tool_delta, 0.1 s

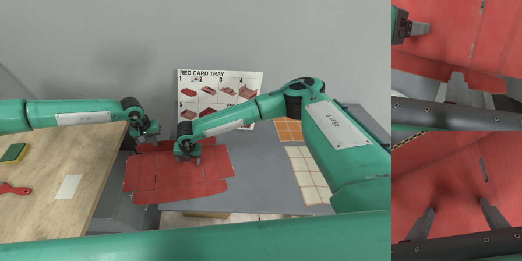R -34 646 347, 0 100 0, 100 0 -7, 80. L -183 576 401, 19 98 1, -97 19 -15, 0. Base. Head -4 50. Camera 1525, 0 77 64, 100 0 0

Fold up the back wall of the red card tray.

R500500500500500500500 L508504522499497501500 B500500500
